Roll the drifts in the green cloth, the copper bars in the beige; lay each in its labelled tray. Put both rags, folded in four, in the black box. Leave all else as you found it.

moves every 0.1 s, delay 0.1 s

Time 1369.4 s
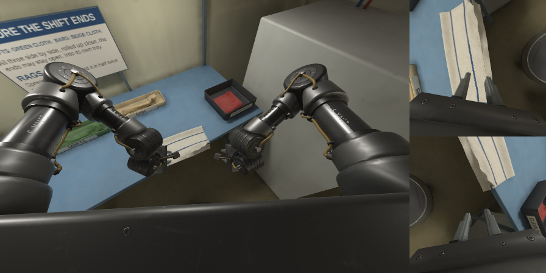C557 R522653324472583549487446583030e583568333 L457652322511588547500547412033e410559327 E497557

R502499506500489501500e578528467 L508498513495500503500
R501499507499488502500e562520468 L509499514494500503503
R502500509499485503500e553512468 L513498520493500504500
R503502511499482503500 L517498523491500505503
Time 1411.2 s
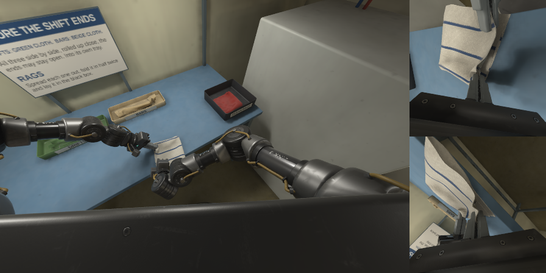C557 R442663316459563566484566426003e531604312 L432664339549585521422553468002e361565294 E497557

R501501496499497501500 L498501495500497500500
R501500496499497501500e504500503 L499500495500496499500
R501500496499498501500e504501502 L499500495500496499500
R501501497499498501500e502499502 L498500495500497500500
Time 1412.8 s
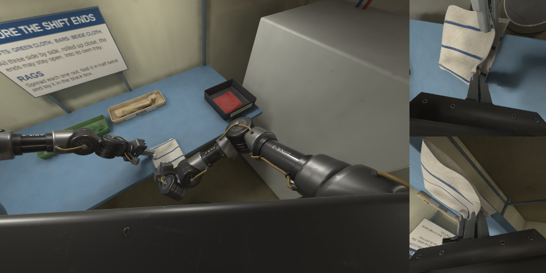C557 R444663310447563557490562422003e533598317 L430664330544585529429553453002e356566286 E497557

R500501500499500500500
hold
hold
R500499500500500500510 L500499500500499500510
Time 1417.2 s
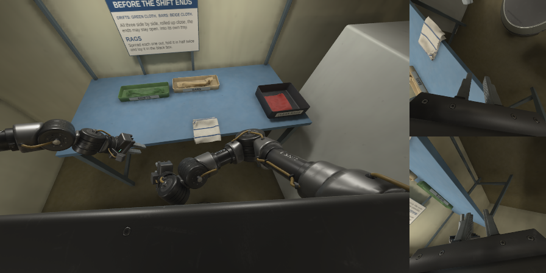C557 R448644304448563557490562422026e542609314 L424647328544585530430553453026e349556278 E497557

hold
hold
hold
hold
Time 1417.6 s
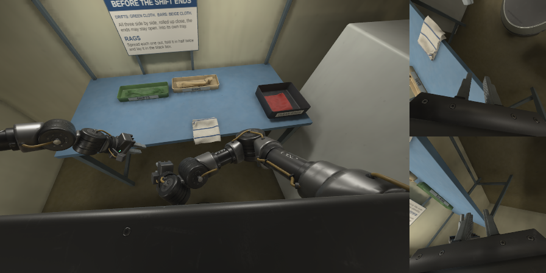C557 R448644304447563557490562422026e542608313 L424648328544585529430553453026e349556277 E497557

R500500500
L501501502
hold
hold
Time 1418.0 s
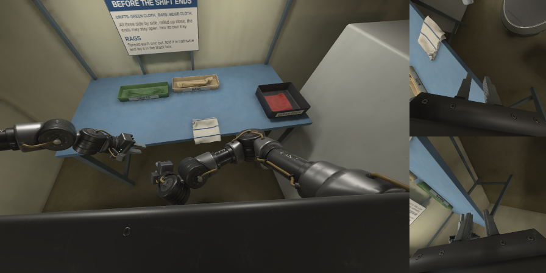C557 R448644304447563557490562422026e542608312 L424648328544585529430553452026e349556277 E497557

R510501505496505504500 L505501500501499499500 B500500500
R521502511491510508500 L510502500502499499500
R527503514489512509500 L513502501502499499500
R528503514489512510500 L513502502502498499500
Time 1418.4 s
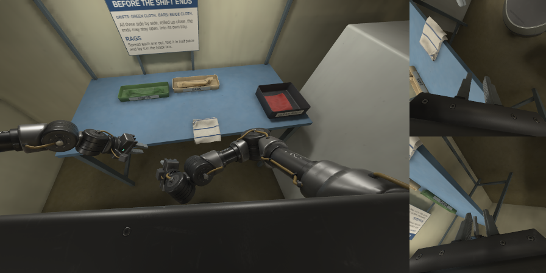C557 R455645307448565556476552418026e551610314 L427648328545584532431555453026e350557279 E497557

R526503514489511510500 L512502501502498499500
R524502514489511509500 L512502500502499498500
R525503514489512509500 L512502501502499498500
R526503513489512509500 L512501502502498498500
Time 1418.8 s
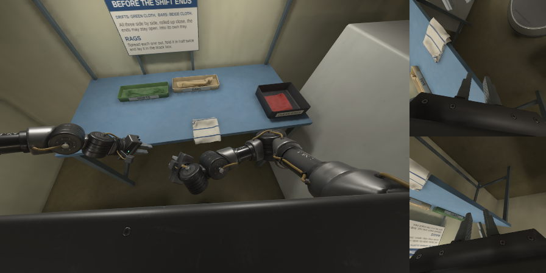C557 R466646313449567554456533417026e566612313 L433649329546582535433558453026e352560281 E497557

R525502514489511510500 L512502501502498499500
R525503513489511510500 L512502501502498499500
R525502514490512509500e533525465 L512502500502499499500
R525502513489512509500e527534450 L511502501502499498500
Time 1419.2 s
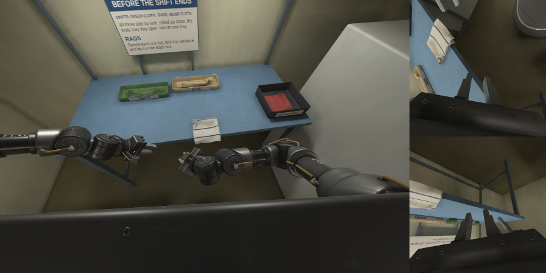C557 R476647319448568552439512422026e580620302 L437650329546580538435560453026e353563283 E497557

R525502513489512509500e517532449 L512502501503499498500
R526501515490512509500e510524458 L512502501503498499500
R526502515490512509500e508515471 L512502501502498499500
R526502515489512509500e510505486 L511502501502498498500
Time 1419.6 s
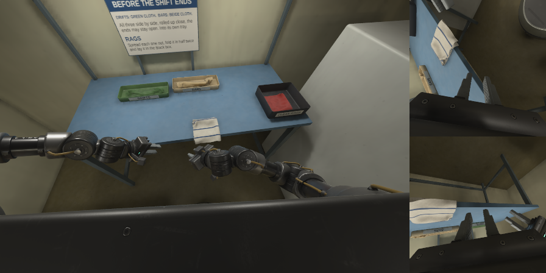C557 R487648325448569550426491434026e586631284 L442650330547578542438563453026e355566285 E497557

R526503514489512509500e514498496 L512503501
R525503514489512509500e518495500 L512502501502499499500
R525503514489512510500e520494500 L512502501502498499500
R524503513489511510500e520494498 L512502501503498498500
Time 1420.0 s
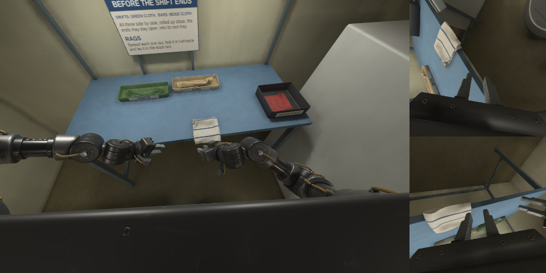C557 R498649331446569548418471451026e593629283 L447651330547576545440565454026e358569287 E497557

R520505509491512510500 L513504502503496497500
R514506506494512511500 L513505503504494497500
R512507504495512511500 L515505503504493497500
R512506504495513511500 L515505503504493497500e510521502
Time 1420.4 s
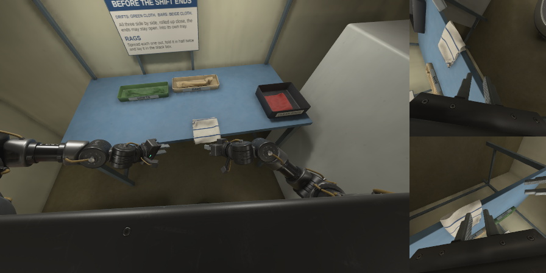C557 R505651334444566550417453469026e600631274 L453653331547571553446570453026e361577288 E497557

R513507505495513511500 L515506503505493496500e511523501
R513507505495513512500 L515506503505493496500e511526498
R513507505495513512500 L515506503504493496500
R513507504495512512500 L514505503504493496500
